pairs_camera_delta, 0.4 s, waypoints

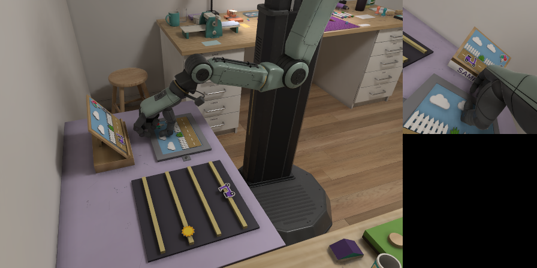R -152 8 963, -13 82 56, -96 3 -26, 13, tips 22 33 129, 23 79 131, 8 52 90, -13 48 80. Base. Camera 577, -1 -81 -59

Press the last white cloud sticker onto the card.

position x=+0 y=+6 z=+4 rotation rx=+0.1 ry=-0.1 rz=+0.1 grip=+1 thumb thumb_x=+0 thumb_y=+0 thumb_z=+0 index index_x=+0 index_y=+1 index_z=+0 middle middle_x=+0 middle_y=+0 middle_z=+0 ring ring_x=+0 ring_y=+0 ring_z=-1 | base forward=+0 left=+0 turn_left=+0.0
